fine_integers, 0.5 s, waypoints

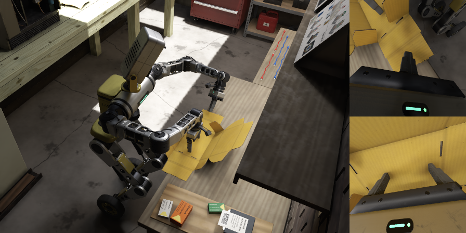R 415 8 15, 5 0 -100, -4 -100 0, 103. L 413 274 41, -5 -62 -79, -61 64 -47, 0. Base. Camera 738 -1130 1347, -26 67 -70, 91 41 5
41523,842,1519,-31399,569,-829,10345,41342,27405,4125,8621,-26136,8760,0,0,0,0

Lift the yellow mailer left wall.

41416,785,520,-31397,447,-824,10357,36811,32669,3097,502,-30319,8162,95,0,0,3
